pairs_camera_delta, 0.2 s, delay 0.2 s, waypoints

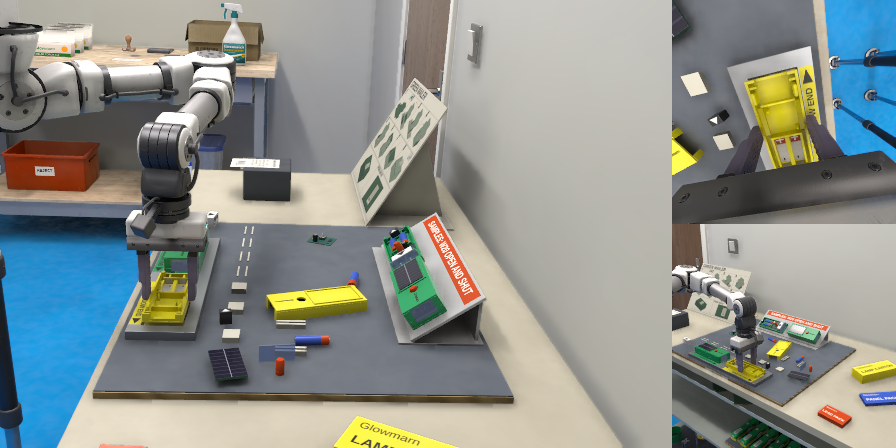R -252 101 1098, -5 94 33, -100 -3 -7, 57. Base. Camera 1346, 5 -94 -33

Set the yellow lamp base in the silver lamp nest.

position x=+0 y=+8 z=+3 rotation rx=+0.4 ry=+0.0 rz=+0.1 grip=-4 | base forward=+0 left=+1 turn_left=+0.0
